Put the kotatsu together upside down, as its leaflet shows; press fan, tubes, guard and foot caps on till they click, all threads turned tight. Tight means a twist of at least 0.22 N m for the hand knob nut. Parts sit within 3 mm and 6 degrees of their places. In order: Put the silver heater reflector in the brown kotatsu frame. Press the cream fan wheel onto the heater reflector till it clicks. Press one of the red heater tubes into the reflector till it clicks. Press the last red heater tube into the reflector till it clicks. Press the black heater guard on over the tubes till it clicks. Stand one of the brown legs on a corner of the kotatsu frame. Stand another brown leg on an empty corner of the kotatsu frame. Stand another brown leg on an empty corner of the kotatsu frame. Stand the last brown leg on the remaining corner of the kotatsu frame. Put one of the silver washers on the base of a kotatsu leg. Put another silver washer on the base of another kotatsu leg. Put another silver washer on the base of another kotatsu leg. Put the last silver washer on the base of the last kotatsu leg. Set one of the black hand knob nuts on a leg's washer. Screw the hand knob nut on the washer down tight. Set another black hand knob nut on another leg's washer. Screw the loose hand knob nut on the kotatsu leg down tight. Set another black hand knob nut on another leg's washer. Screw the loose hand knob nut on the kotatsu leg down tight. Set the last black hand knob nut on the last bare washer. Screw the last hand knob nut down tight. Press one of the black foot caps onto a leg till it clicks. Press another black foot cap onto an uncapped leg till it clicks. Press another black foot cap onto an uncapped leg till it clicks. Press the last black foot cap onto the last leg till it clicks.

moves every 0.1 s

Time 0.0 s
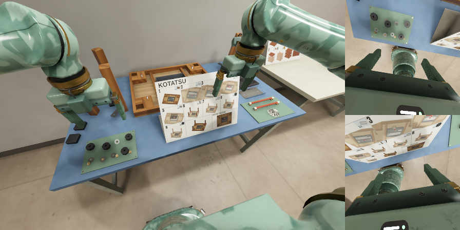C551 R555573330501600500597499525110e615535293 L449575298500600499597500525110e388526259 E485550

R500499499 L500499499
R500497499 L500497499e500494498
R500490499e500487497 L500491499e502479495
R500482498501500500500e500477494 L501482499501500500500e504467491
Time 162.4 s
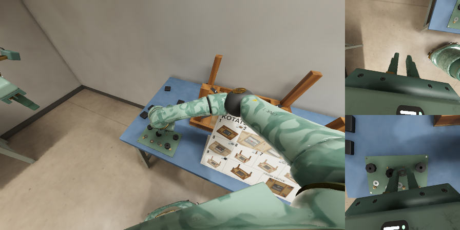C551 R493641335507594533597500478023e557568312 L378577317490598518586518453021e370537237 E485550

R499430500e507457513
R500428500
R502428499
R508429500499502500500
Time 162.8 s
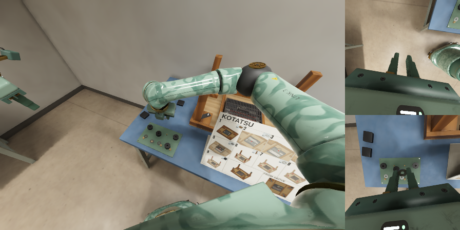C551 R493616335507594533597500477023e560550316 L378577317490598518586518453021e370537237 E485550

R524434502499507500500
R541442505498512500500
R557459507498516500500
R567474508498518500500
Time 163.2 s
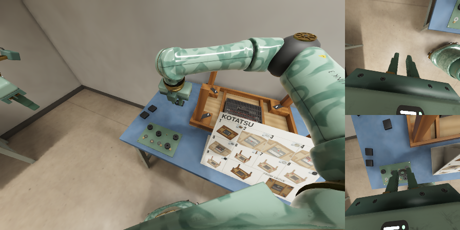C551 R511592337512595530592501461023e574533315 L378577317490598518586518453021e370537237 E485550

R572483509498520500500
R572486508497520500500e556492479
R572487508497520500500e553498476
R572488508498520500500
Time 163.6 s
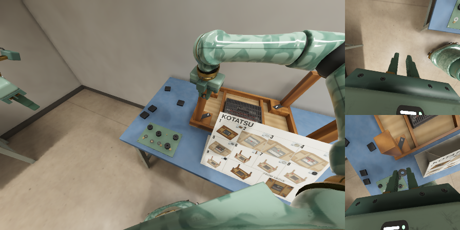C551 R540586341518596522578500437023e597530307 L378577317490598518586518453021e370537237 E485550

R571488509498520501500
R572487509499520501500
R572488508499520501500
R571488508499520501500
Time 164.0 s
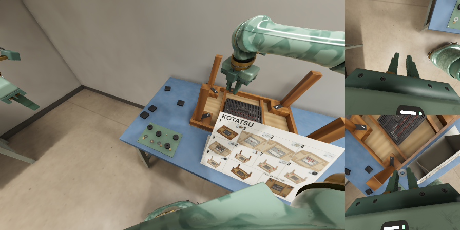C551 R569581344521597515557501418023e615530294 L378577317490598518586518453021e370537237 E485550

R570488508498520501500
R570488508498520501500
R571487509499520501500
R572487509500520501500
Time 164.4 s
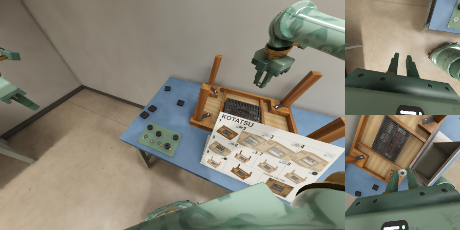C551 R598576347522597507532500405023e624532283 L378577317490598518586518453021e370537237 E485550

R571488508500520501500
R571490507500520501500
R570500504500522501500
R568513499500523501500
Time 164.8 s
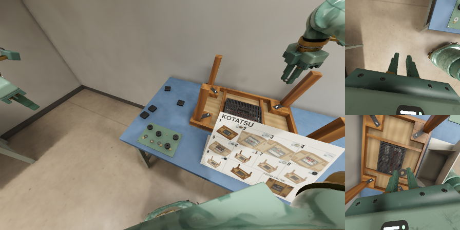C551 R627574350520598500502500400023e627533279 L378577317490598518586518453021e370537237 E485550

R557533491500523501500
R545550483501522501500
R533560479501519501500
R526563477501518501500
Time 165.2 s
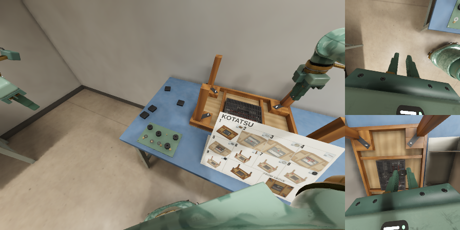C551 R643595343517598495474500404023e630539274 L378577317490598518586518453021e370537237 E485550

R522564477501517501500
R521564477501517501500
R521564477501517501500
R522563477502517501500
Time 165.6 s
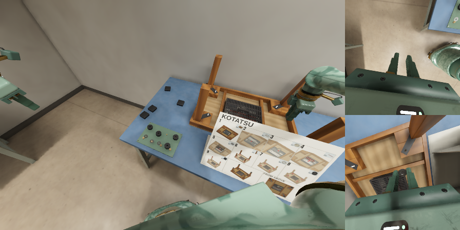C551 R652622334514599492451499413023e632543271 L378577317490598518586518453021e370537237 E485550

R521559479502516501500
R518552482502513501500
R512541488501509500500e492508513
R507529493501505500500e493508512
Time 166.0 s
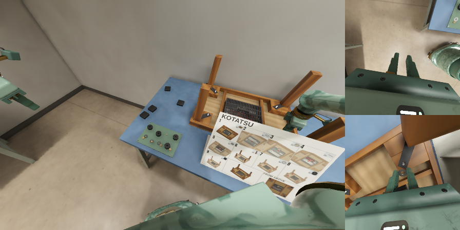C551 R658642327511599491438500422023e629548274 L378577317490598518586518453021e370537237 E485550

R504514498
hold
hold
hold
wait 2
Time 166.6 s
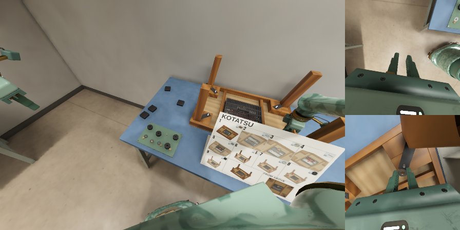C551 R658644327511599491437500422023e628549276 L378577317490598518586518453021e370537237 E485550

hold
R499499500
hold
hold
R500500499
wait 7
R500494500
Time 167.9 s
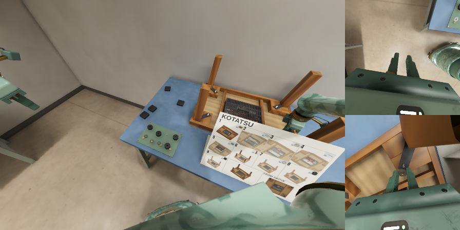C551 R658644327511599491437500422023e629549276 L378577317490598518586518453021e370537237 E485550

R500489499501500501500
R501491497502500503500
R501496496504500506500
R502499495507500509500
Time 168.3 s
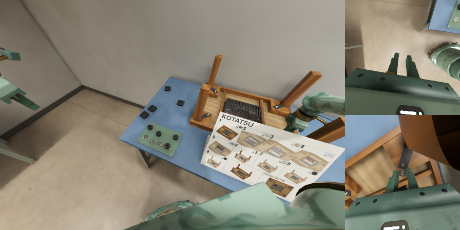C551 R658641326507600494437500422023e630548273 L378577317490598518586518453021e370537237 E485550

R503500494508500510500
R503502494507500508500
R502504497506500506500
R501508498
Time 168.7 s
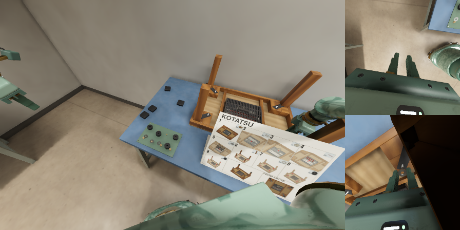C551 R659642324495600504437500422023e632548269 L378577317490598518586518453021e370537237 E485550

R501511499
hold
R503504498
hold
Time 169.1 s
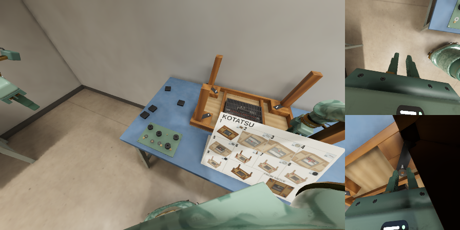C551 R659645324494600505437500422023e632549270 L378577317490598518586518453021e371537237 E485550

hold
hold
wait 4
R504502496
R505505495
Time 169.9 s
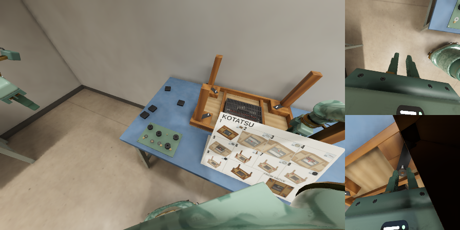C551 R659645324494600505437500422023e632549270 L379577317490598518586518453021e371537237 E485550

R505507494
R505509494
R505512495
R505514495
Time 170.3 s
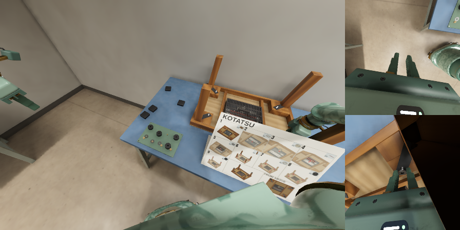C551 R660649324494600505437500422022e632551272 L379578317490598518586517453021e372537237 E485550

R506513495
R506512495
R503502499500500501500 B500500500
hold
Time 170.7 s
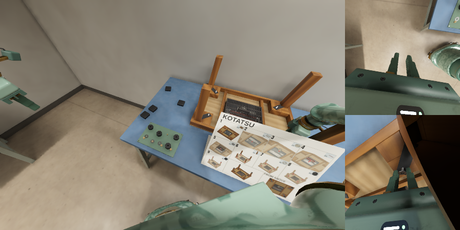C551 R660649325494600506437501422022e631552273 L379578317490598518586517453021e372537237 E485550

hold
R503504496
hold
R503501500500500501500
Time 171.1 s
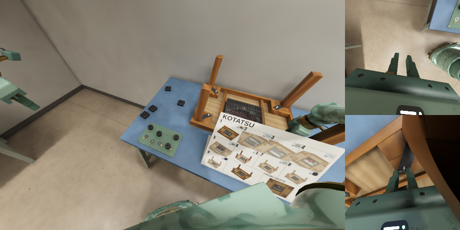C551 R660648325494600507437501423022e631552273 L379578317490598518586517453021e372537237 E485550

R503499502
R504497503
R505494504
R503502499500500500500
R503502499
hold
R503502499
R503503499500500500500
